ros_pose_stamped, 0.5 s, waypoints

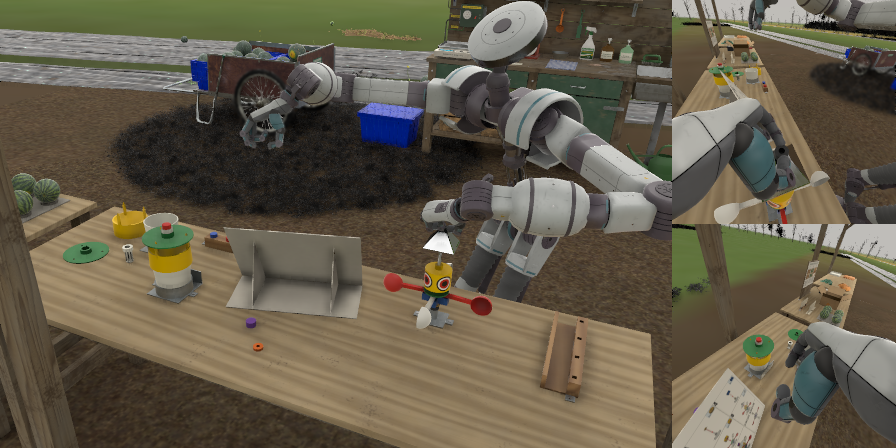R 829 -216 453, 21 30 -93, 82 -57 0, 20, tips 24 30 133, 25 87 135, 8 54 93. L 454 268 308, -43 -33 -84, -61 79 0, 8, tips 25 -37 133, 27 -75 136, 8 -56 79. Base. Camera 1397 1494 1085, -39 -80 -45, -90 43 1
right_pose: {position: {x: 0.8295, y: -0.2161, z: 0.4531}, orientation: {x: -0.871, y: -0.454, z: -0.167, w: 0.087}}
right_gripper: {position: 0.0202}
right_thumb: {thumb_x: 0.0241, thumb_y: 0.0298, thumb_z: 0.1331}
right_index: {index_x: 0.0252, index_y: 0.0866, index_z: 0.1352}
right_middle: {middle_x: 0.0084, middle_y: 0.0541, middle_z: 0.0927}
left_pose: {position: {x: 0.4540, y: 0.2682, z: 0.3084}, orientation: {x: 0.312, y: -0.906, z: 0.091, w: 0.271}}
left_gripper: {position: 0.0080}
left_thumb: {thumb_x: 0.0251, thumb_y: -0.0374, thumb_z: 0.1331}
left_index: {index_x: 0.0274, index_y: -0.0755, index_z: 0.1356}
left_middle: {middle_x: 0.0085, middle_y: -0.0561, middle_z: 0.0788}
base: {forward: 0.0000, left: 0.0000, turn_left: 0.000}

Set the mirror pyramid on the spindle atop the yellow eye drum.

right_pose: {position: {x: 0.8294, y: -0.2159, z: 0.4532}, orientation: {x: -0.871, y: -0.454, z: -0.166, w: 0.086}}
right_gripper: {position: 0.0205}
right_thumb: {thumb_x: 0.0244, thumb_y: 0.0300, thumb_z: 0.1331}
right_index: {index_x: 0.0251, index_y: 0.0866, index_z: 0.1353}
right_middle: {middle_x: 0.0084, middle_y: 0.0541, middle_z: 0.0920}
left_pose: {position: {x: 0.4544, y: 0.2680, z: 0.2528}, orientation: {x: 0.312, y: -0.906, z: 0.090, w: 0.271}}
left_gripper: {position: 0.0000}
left_thumb: {thumb_x: 0.0262, thumb_y: -0.0465, thumb_z: 0.1300}
left_index: {index_x: 0.0284, index_y: -0.0658, index_z: 0.1313}
left_middle: {middle_x: 0.0085, middle_y: -0.0562, middle_z: 0.0788}
